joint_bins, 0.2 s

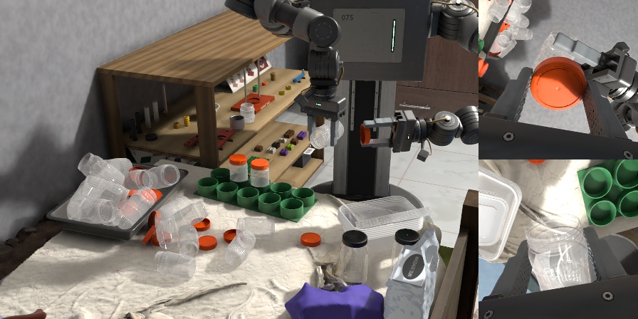R joints 114 12 -115 101 -67 19 22, 513 -105 263, 0 0 -100, -42 -91 0, 54. L joints 64 43 -101 117 16 4 166, 480 11 268, 26 -97 0, 26 7 96, 55. Torso joints 497. Base. Camera 1983 2 923, -88 -20 -44, -20 98 -5

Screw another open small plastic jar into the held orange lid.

132 127 121 129 136 130 47 103 128 128 128 128 128 128 128 105 128 128 128 128
